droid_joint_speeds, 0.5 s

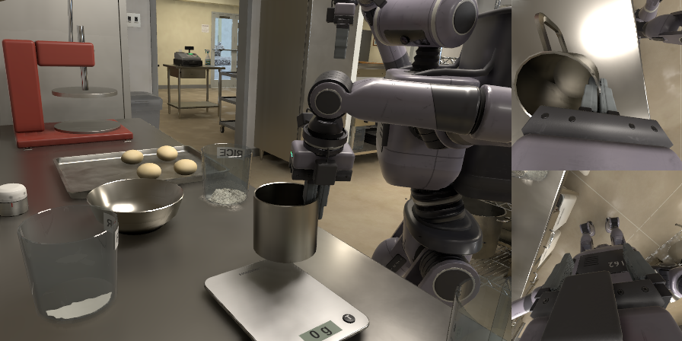R joints 153 5 -101 79 -27 100 -107, 279 6 1264, 0 0 -100, 0 -100 0, 94. L joints 55 110 -51 109 -66 88 -71, 285 498 1009, 5 -20 -98, -96 -28 0, 8. Torso joints 360. Camera 253 1143 1281, 20 -93 -31, -97 -22 5

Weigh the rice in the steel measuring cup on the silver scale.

[0.00, 0.00, 0.00, 0.00, 0.00, 0.00, 0.00, 0.00, -0.06, 0.06, -0.12, -0.41, -0.01, -0.10, 0.09, 1.00, 0.000]
